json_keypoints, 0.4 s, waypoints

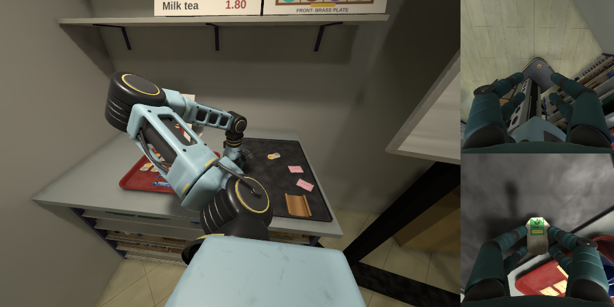R 107 -578 859, 0 0 -100, 61 79 0, 29, tips 19 -22 131, 19 23 130, -19 26 131, -19 -24 131. L 265 289 1070, 0 1 -100, 71 -70 0, 40, tips 19 28 131, 19 -28 131, -19 -28 131, -19 28 131. Base. Head -83 37. Camera 62 -86 1316, 10 -79 -60, -99 -12 0
{"right": {"points": [106.9, -577.4, 979.3, 91.8, -597.1, 859.4, 121.3, -558.6, 859.1], "thumb": [18.8, -22.0, 131.1], "index": [18.6, 22.8, 130.4], "middle": [-18.6, 26.1, 130.9], "ring": [-18.6, -24.0, 130.9]}, "left": {"points": [265.1, 288.2, 1189.8, 286.6, 268.0, 1069.7, 244.0, 309.7, 1069.9], "thumb": [18.6, 27.8, 131.3], "index": [18.6, -28.1, 130.9], "middle": [-18.6, -28.0, 130.9], "ring": [-18.6, 28.0, 130.9]}, "base": [0.0, 0.0, 0.000], "head": [-1.450, 0.643]}

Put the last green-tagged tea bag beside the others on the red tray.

{"right": {"points": [120.8, -575.8, 999.5, 106.2, -595.6, 879.6, 134.4, -556.6, 879.4], "thumb": [18.8, -21.9, 130.6], "index": [18.6, 22.4, 130.3], "middle": [-18.6, 23.7, 131.3], "ring": [-18.6, -22.0, 130.2]}, "left": {"points": [264.9, 287.4, 1190.0, 286.6, 267.3, 1070.0, 243.8, 309.1, 1070.1], "thumb": [18.6, 28.0, 131.3], "index": [18.6, -28.3, 131.5], "middle": [-18.6, -28.2, 131.5], "ring": [-18.6, 28.2, 131.5]}, "base": [0.0, -0.1, 0.000]}
